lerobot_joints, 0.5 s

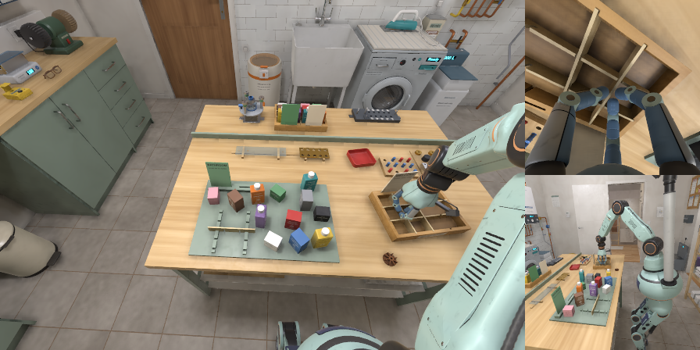R joints 29 33 104 2 35 -131, 418 -256 42, 0 -5 -100, -19 98 -5, 10, tips 0 -15 146, 10 7 146, -9 7 145. Torso joints 288. Base. Camera 47 214 683, 62 3 -78, 5 -100 0
{"j1.pos": 29.2, "j2.pos": 33.3, "j3.pos": 104.3, "j4.pos": 1.5, "j5.pos": 34.7, "j6.pos": -130.9, "grip.pos": 7, "thumb_x.pos": 0.0, "thumb_y.pos": -14.9, "thumb_z.pos": 146.2, "index_x.pos": 10.3, "index_y.pos": 7.0, "index_z.pos": 145.5, "middle_x.pos": -9.5, "middle_y.pos": 6.6, "middle_z.pos": 145.5, "t1.pos": 288.1, "forward.pos": 0.0, "left.pos": 0.0, "turn_left.pos": 0.0}

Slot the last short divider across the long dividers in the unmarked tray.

{"j1.pos": 25.0, "j2.pos": 24.6, "j3.pos": 109.8, "j4.pos": 1.2, "j5.pos": 37.9, "j6.pos": -133.2, "grip.pos": 10, "thumb_x.pos": 0.0, "thumb_y.pos": -14.8, "thumb_z.pos": 145.5, "index_x.pos": 13.6, "index_y.pos": 8.0, "index_z.pos": 146.8, "middle_x.pos": -13.2, "middle_y.pos": 7.8, "middle_z.pos": 146.8, "t1.pos": 288.2, "forward.pos": -0.1, "left.pos": -0.2, "turn_left.pos": 0.0}
